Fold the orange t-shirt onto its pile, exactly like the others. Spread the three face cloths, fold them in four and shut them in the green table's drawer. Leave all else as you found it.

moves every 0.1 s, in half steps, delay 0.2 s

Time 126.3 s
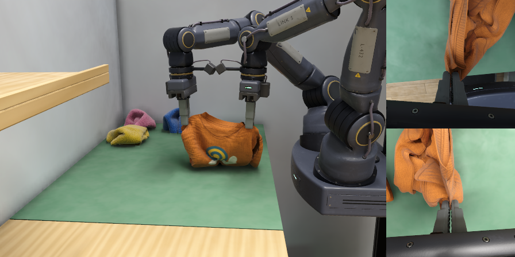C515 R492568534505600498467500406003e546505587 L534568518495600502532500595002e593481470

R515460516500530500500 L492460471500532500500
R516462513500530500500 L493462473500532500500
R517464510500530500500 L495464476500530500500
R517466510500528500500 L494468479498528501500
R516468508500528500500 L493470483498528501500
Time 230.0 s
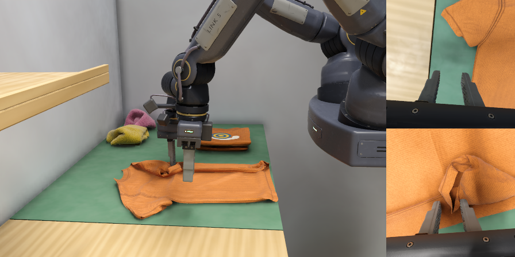C515 R487599528501600500405501531031e534482552 L494581460493600500506500600034e540462431

R501498502500500500494
hold
R503498501
hold
hold
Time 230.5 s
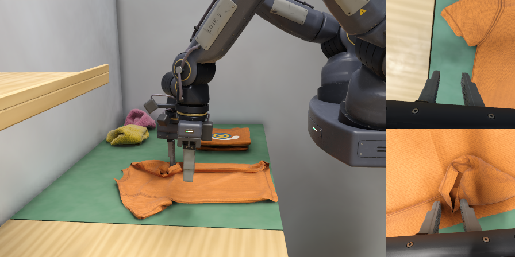C515 R487599528501600500405501531031e534482552 L494581460493600500506500600034e540462432

hold
R503498501498500501494
hold
hold
hold
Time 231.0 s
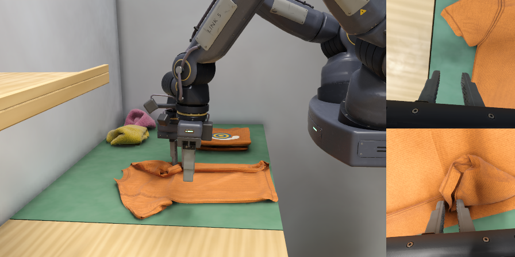C515 R487599528501600500405501531019e534482553 L494581460493600500506500600034e540462432

R501500502501500502494
hold
R503498501
hold
hold
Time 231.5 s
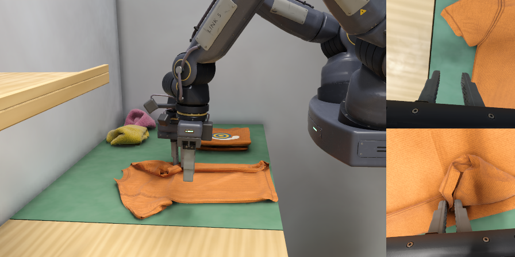C515 R487599528500600500405500531013e534482553 L494581460493600500506500600034e540462432

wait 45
R503498501500500500496
hold
R501498502500500500496
hold
R503500501
R503500501500500500497
hold
hold
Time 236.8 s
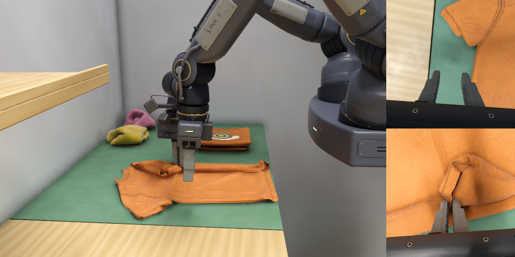C515 R487599528500600500405500531007e534482553 L494581460493600500506500600034e540462432

hold
R502498499500500500510
R502498499500500500506
hold
hold
hold
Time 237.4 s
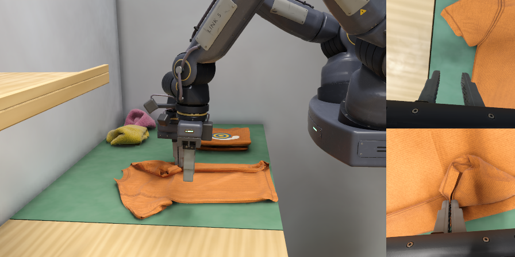C515 R487599528500600500405500531002e534482552 L494581460493600500506500600034e540462432

hold
hold
R503498501500500500495
hold
hold
hold
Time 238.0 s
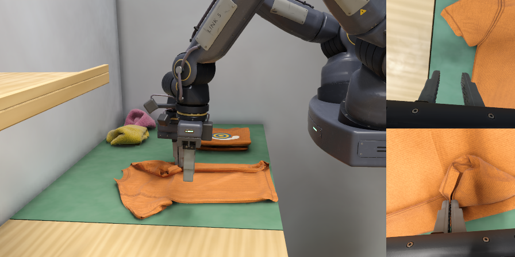C515 R487599528500600500405500531002e534482552 L494581460493600500506500600034e540462432

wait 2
R503492497500510500500
R503484490500520500500
R505480485498528501500
R506480483498530501500
R506484483500532500500
